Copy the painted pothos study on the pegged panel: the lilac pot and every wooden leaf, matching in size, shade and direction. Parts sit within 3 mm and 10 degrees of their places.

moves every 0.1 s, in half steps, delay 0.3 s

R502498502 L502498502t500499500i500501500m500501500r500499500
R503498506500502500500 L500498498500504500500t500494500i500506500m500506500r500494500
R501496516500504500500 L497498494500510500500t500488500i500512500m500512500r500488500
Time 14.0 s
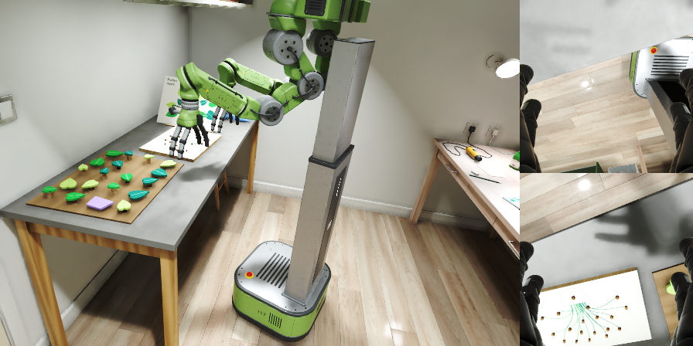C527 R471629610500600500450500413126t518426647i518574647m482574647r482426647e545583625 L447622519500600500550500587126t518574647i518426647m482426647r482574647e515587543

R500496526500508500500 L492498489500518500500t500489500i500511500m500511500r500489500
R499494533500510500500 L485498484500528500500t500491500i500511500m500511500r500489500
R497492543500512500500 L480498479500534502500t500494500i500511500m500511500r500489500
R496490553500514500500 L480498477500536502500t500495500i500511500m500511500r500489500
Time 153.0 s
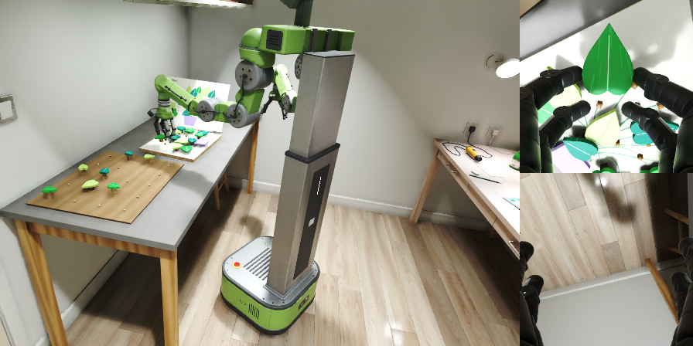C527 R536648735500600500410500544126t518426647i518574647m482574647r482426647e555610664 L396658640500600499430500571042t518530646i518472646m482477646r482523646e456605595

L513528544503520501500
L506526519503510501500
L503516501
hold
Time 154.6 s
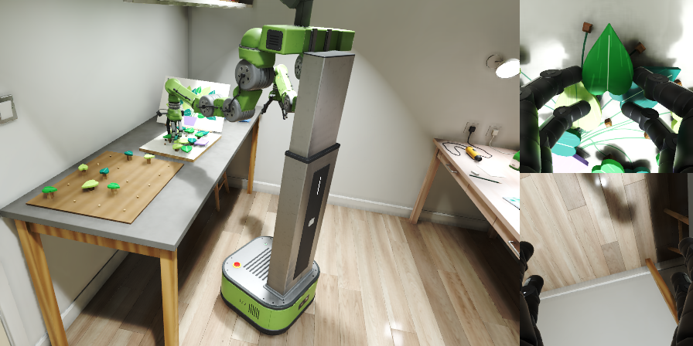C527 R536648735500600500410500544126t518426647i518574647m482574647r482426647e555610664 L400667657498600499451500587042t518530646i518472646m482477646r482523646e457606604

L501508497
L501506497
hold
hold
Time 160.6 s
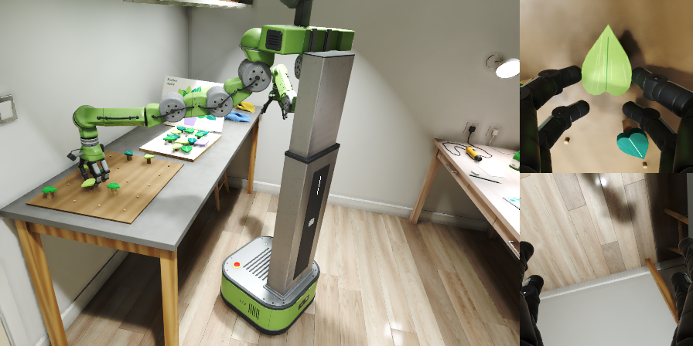C527 R535648735500600500410500544126t518426647i518574647m482574647r482426647e555610665 L352668532500600500414500551042t518529647i518471646m482476646r482524645e427594547

L542472591500528500500
L545488601501530497500
L544498605501532497500
L544500605499532498500
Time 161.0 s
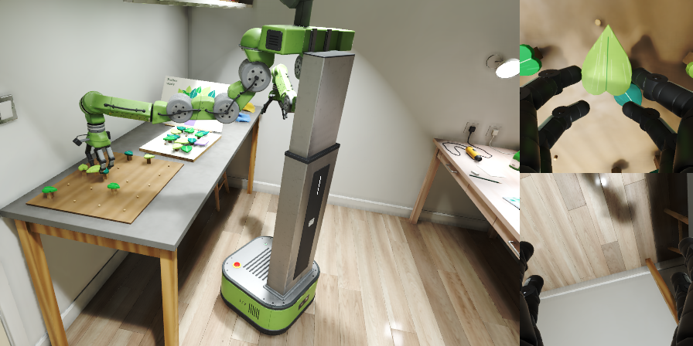C527 R536648735500600500410500544126t518426647i518574647m482574647r482426647e555610665 L357658545499600500422499563042t518529647i518471646m482476646r482524645e435597554

L546500605499532498500
L544498603501530497500
L544500603501530497500
L544498603502532499500
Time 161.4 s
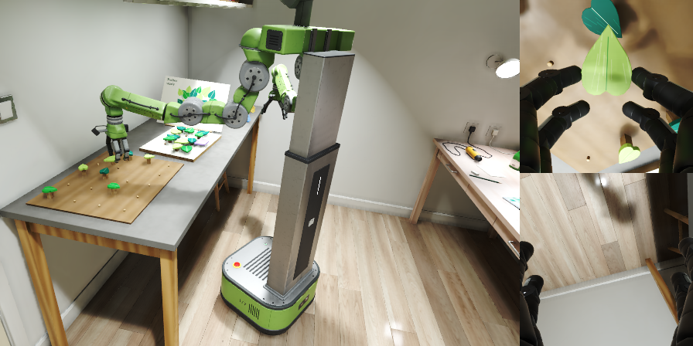C527 R536648735500600500410500544126t518426647i518574647m482574647r482426647e555610665 L366658567499600499439500579042t518529647i518471646m482476646r482524645e443602564

L546500603502532499500
L546500603501530497500
L544500603501530497500
L543498602500532500500
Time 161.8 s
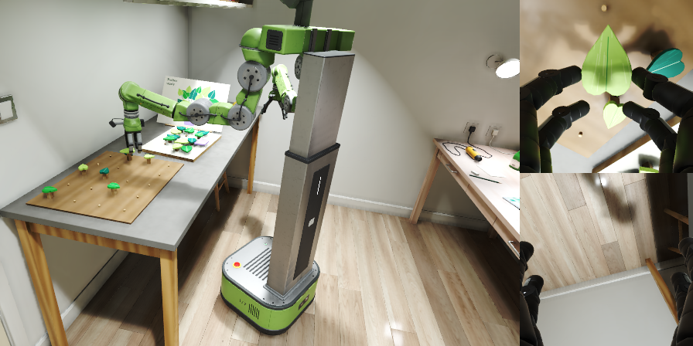C527 R536648735500600500410500544126t518426647i518574647m482574647r482426647e555610665 L375658590499600500458500591042t518529647i518471646m482476646r482524645e450604573

L542498600500532500500
L543500602502532499500
L543498602502530499500
L544498599502530499500
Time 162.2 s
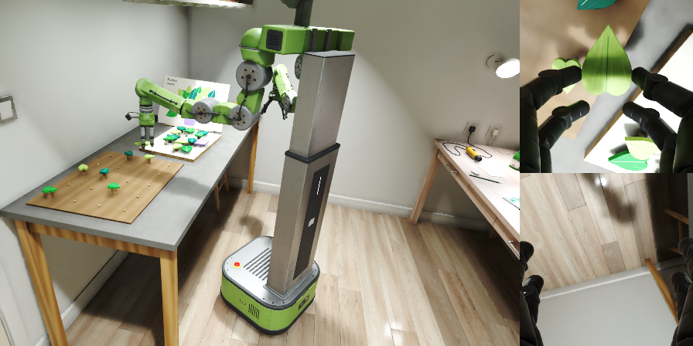C527 R536648735500600500410500544126t518426647i518574647m482574647r482426647e555610665 L384658612500600499480501598042t518529647i518471646m482476646r482524645e454604581

L543498602502530499500
L543500602502532499500
L543498602502532499500
L543498602503530501500
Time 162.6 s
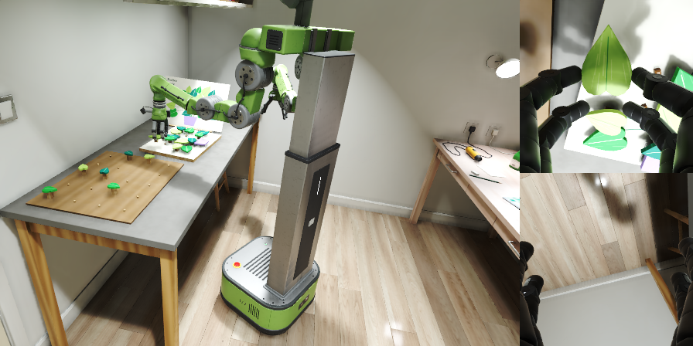C527 R536648735500600500410500544126t518426647i518574647m482574647r482426647e555610665 L393658634500600499503501600042t518529647i518471646m482476646r482524645e456603591

L543498602503530501500
L542500600502530499500
L538510588502528499500
L532522576503524501500
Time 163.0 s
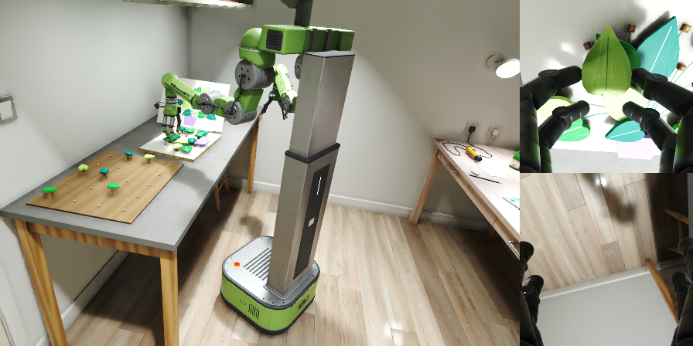C527 R536648735500600500410500544126t518426647i518574647m482574647r482426647e555610664 L401658656500600499526501597042t518529647i518471646m482476646r482524645e457600603

L521528548503514501500
L508526518503506501500
L502516499
hold
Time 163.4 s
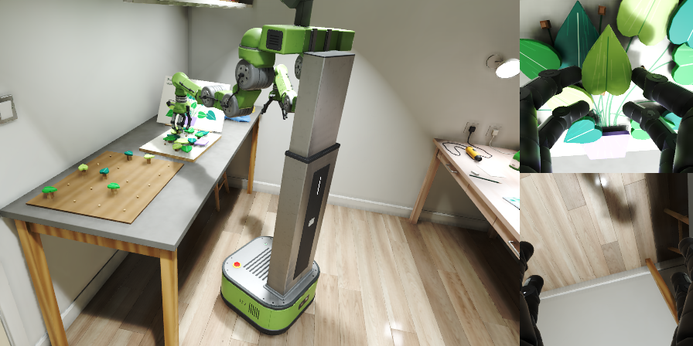C527 R536648735500600500410500544126t518426647i518574647m482574647r482426647e555610664 L408662673500600499542501591042t518529647i518471646m482476646r482524645e457597613

hold
hold
hold
hold
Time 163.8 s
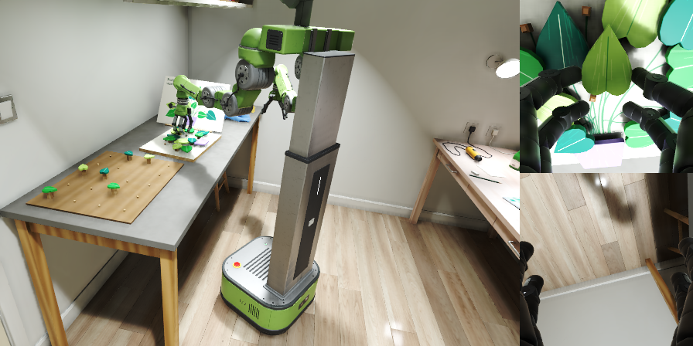C527 R536648735500600500410500544126t518426647i518574647m482574647r482426647e555610664 L408664673500600500543500590042t518529647i518471646m482476646r482524645e457598613

hold
L500498494
hold
hold
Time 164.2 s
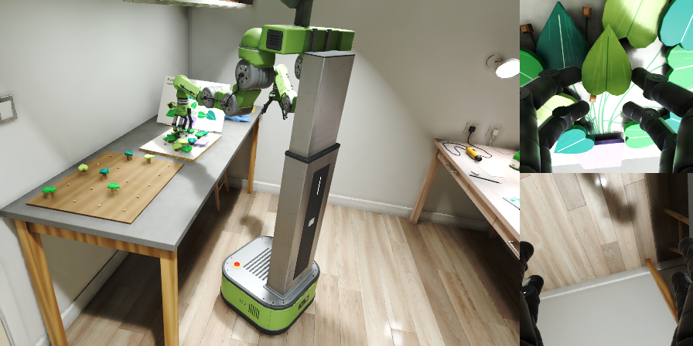C527 R536648735500600500410500544126t518426647i518574647m482574647r482426647e555610664 L408664673500600500543500591042t518529647i518471646m482476646r482524645e457598613

L499498498
hold
L502500499
L502504499503500501500
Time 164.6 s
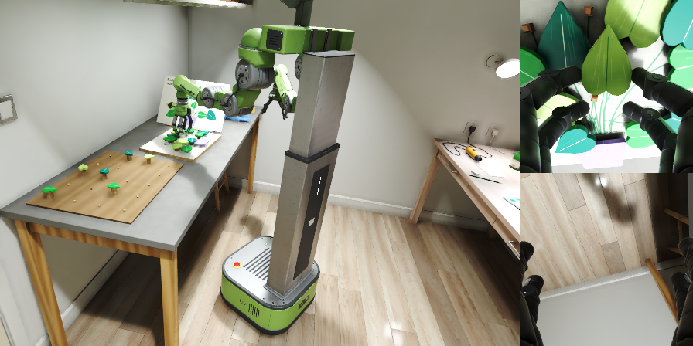C527 R536648735500600500410500544126t518426647i518574647m482574647r482426647e555610664 L408664673500600500543500591042t518529647i518471646m482476646r482524645e457598613

L502508499503498503500
L501508497
L501508497
L501508497
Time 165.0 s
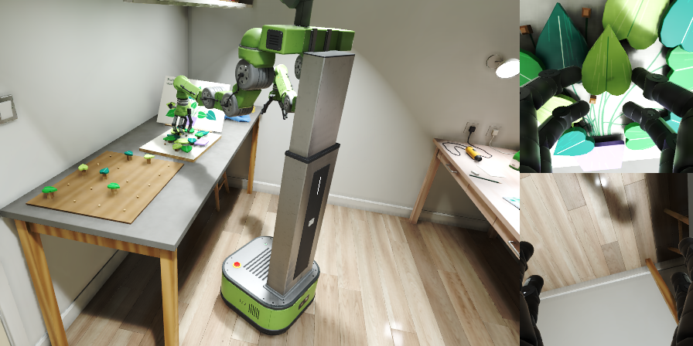C527 R536648735500600500410500544126t518426647i518574647m482574647r482426647e555610664 L408666673499600501542500591042t518529647i518471646m482476646r482524645e458600612

L501510497
L501510497
L501508497
hold
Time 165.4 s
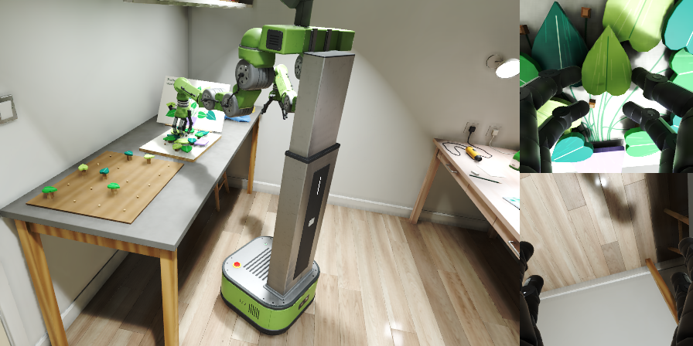C527 R536648735500600500410500544126t518426647i518574647m482574647r482426647e555610664 L408668673498600501542500591042t518529646i518471646m482476646r482524645e458600612

hold
hold
Li500504500
L501500497t500499500i500502500
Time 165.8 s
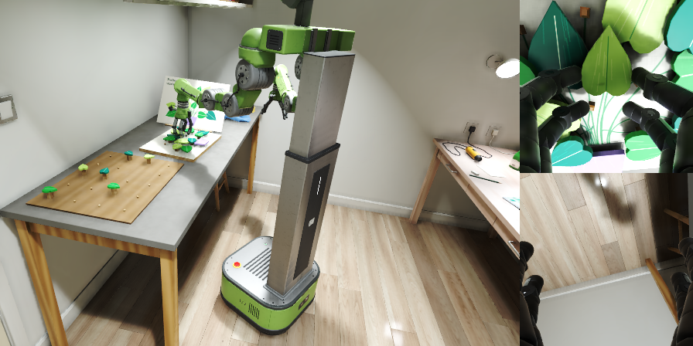C527 R536648735500600500410500544126t518426647i518574647m482574647r482426647e555610664 L408669673498600501542500591042t518529647i518471646m482476646r482524645e458601612

L501498496t500501500i500499500
Li500499500m500499500r500501500
L501498497t500502500i500498500m500497500r500503500
L501496497t500502500i500497500m500496500r500504500
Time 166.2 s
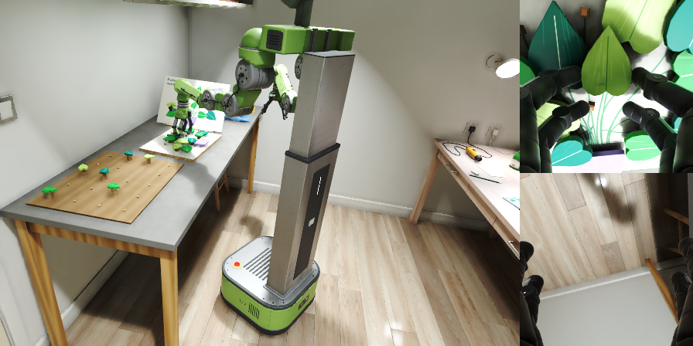C527 R536648735500600500410500544126t518426647i518574647m482574647r482426647e555610665 L408668673498600501542500591043t518530647i518470646m482476646r482524645e458601612

L501490497t500503500i500496500m500496500r500504500
L501482496t500498500i500501500m500501500r500499500
L497474486500498500500m500499501r500501501
L493470468500494500500m500498501r500501501
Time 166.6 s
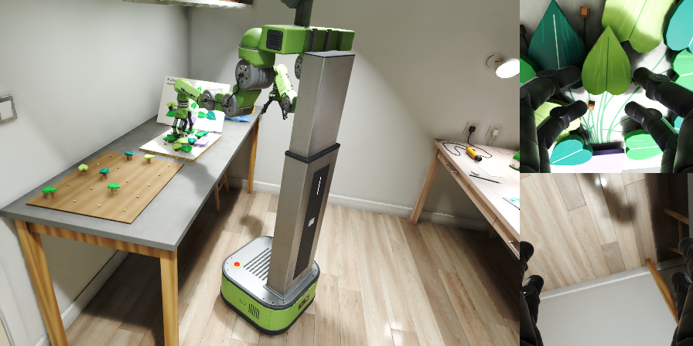C527 R536648735500600500410500544126t518426647i518574647m482574647r482426647e555610664 L408668673498600501542500591048t518532647i518468646m482472646r482528646e458601612

L486476439499488498500r500502501
L479484414499482498500
L475494401499478498500r500501500
L473498397497476499500
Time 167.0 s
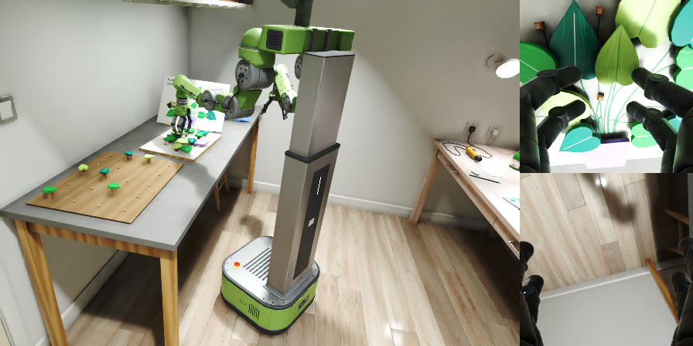C527 R536648735500600499410500544126t518426647i518574647m482574647r482426647e555610664 L407662667498600501538499593044t518530647i518470646m482471647r482529647e459601608

L473500395497476499500i500500501
L473500395497476499500
L475500396497476499500
L475500396497476499500
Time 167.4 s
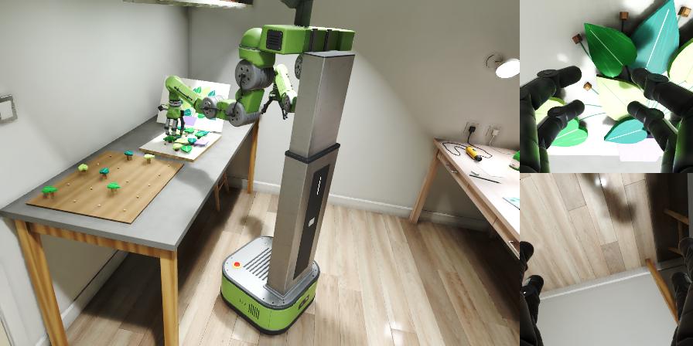C527 R536648735500600500410500544126t518426647i518574647m482574647r482426647e555610665 L401661646499600501522499598044t518530647i518470646m482471647r482530647e460606595

L473500395497476499500
L473500395499476498500
L473500395499478498500
L473500397497478499500
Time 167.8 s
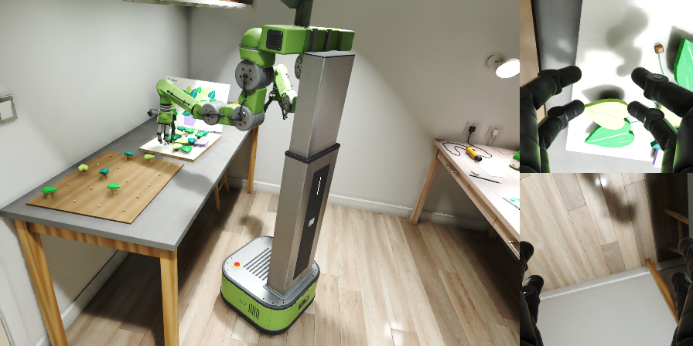C527 R536648735500600500410500544126t518426647i518574647m482574647r482426647e555610665 L396661624499600501504499600044t518530647i518470647m482471647r482530647e462609584

L477504407497478499500
L481506418498482501500
L486508441498488501500
L493508467498492501500
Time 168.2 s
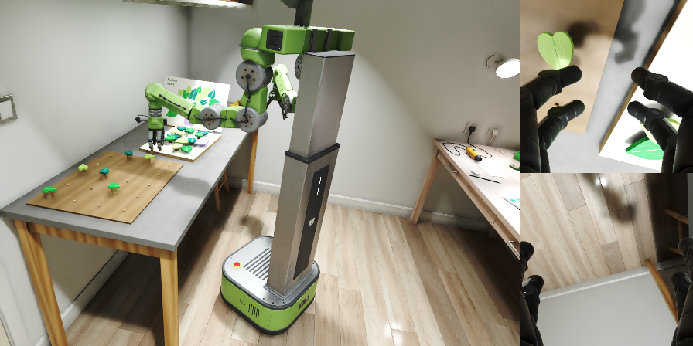C527 R536648735500600500410500544126t518426647i518574647m482574647r482426647e555610665 L390662603500600500487500599044t518530647i518470647m482471647r482530647e461610576

L499506485
hold
L501498497500500500500
hold
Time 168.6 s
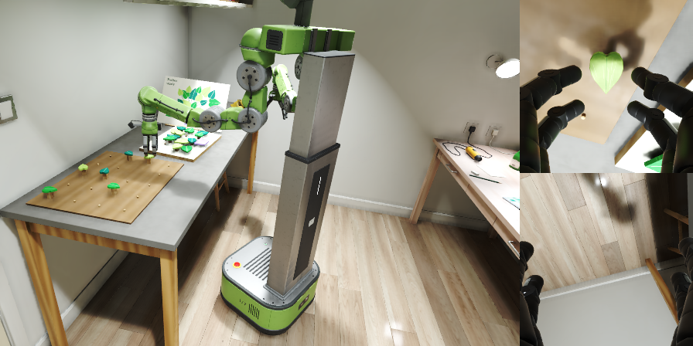C527 R536648735500600500410500544126t518426647i518574647m482574647r482426647e555610665 L388664595500600500481500598044t518530647i518470647m482471647r482530647e461611573

L502500499
L501506502500498500500
L501512502
L500520500
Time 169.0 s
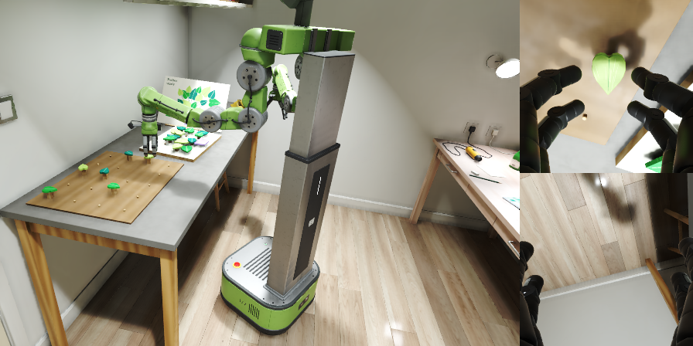C527 R536648735500600500410500544126t518426647i518574647m482574647r482426647e555610665 L388664595500600500481500598044t518530647i518470647m482471647r482530647e461611573

L502522499t500497500i500504500m500503500r500497500
L502516499t500495500i500506500m500505500r500495500
L502510499t500495500i500506500m500505500r500495500
Lt500495500i500506500m500505500r500495500
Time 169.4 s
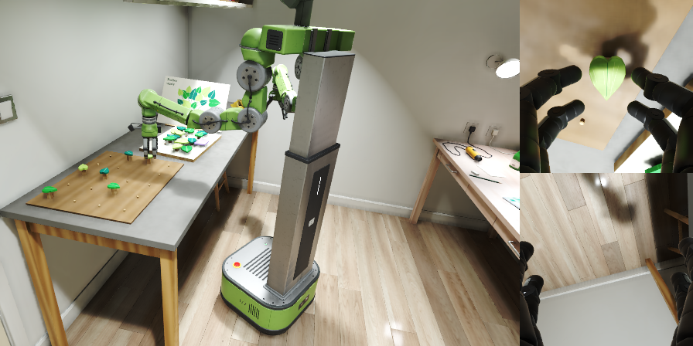C527 R536648735500600500410500544126t518426647i518574647m482574647r482426647e555610665 L388668595500600500480500598042t518529647i518470647m482471647r482529647e461612573

L501500497t500497499i500504499m500503499r500497499
L501500497t500496499i500506498m500505499r500495499
Lt500495499i500507498m500505499r500495499
hold
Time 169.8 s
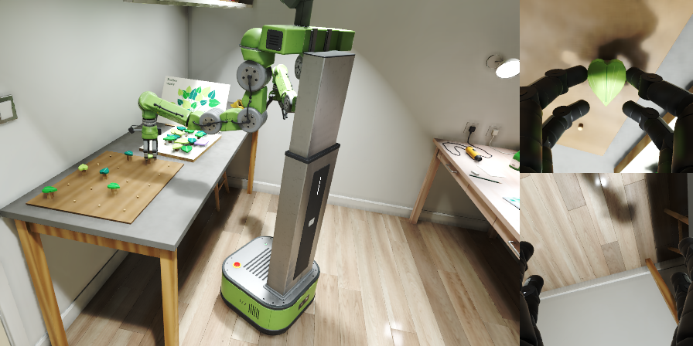C527 R536648735500600500410500544126t518426647i518574647m482574647r482426647e555610665 L388669595500600500480500598032t518524647i518476647m482477646r482523646e461613573

L502498499t500496499
L502492499
L502482499500498500500
L501464502500494500500
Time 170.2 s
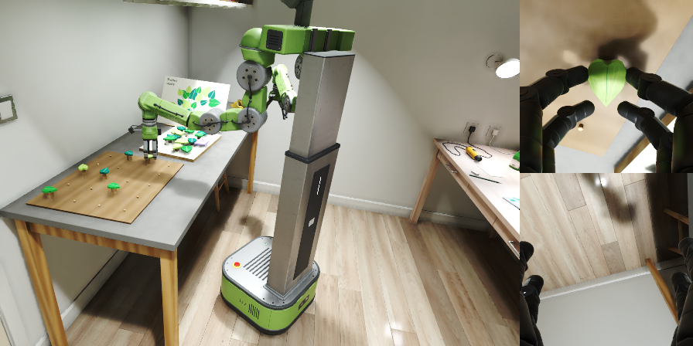C527 R536648735500600500410500544126t518426647i518574647m482574647r482426647e555610665 L388669595500600500480500598031t518524647i518477647m482481645r482519645e461613573

L501456504500490500500
L501468504500492500500
hold
hold
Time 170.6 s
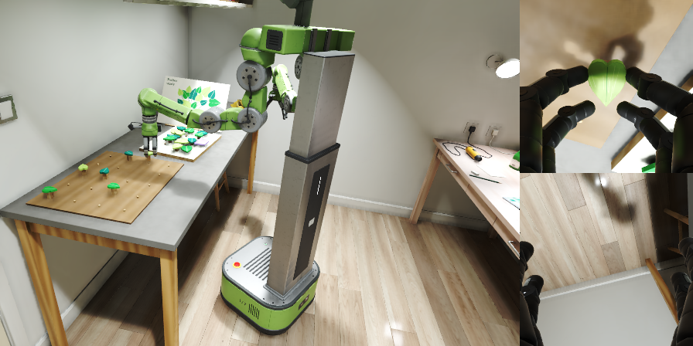C527 R536648735500600500410500544126t518426647i518574647m482574647r482426647e555610665 L388663595500600500476500597031t518524647i518477647m482482645r482519645e461610573

hold
hold
hold
L502498499
hold
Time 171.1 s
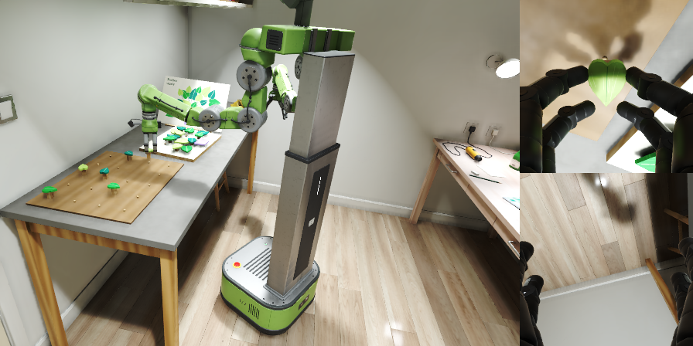C527 R536648735500600500410500544126t518426647i518574647m482574647r482426647e555610665 L388661596500600500475500597031t518524647i518477647m482482645r482519645e461610573

L502498499
L502498499
hold
L502496499500498500500
L503488508500484500500
L501478516500470500500
L500478519500464500500
L500484519500462500500
L502488518500462500500
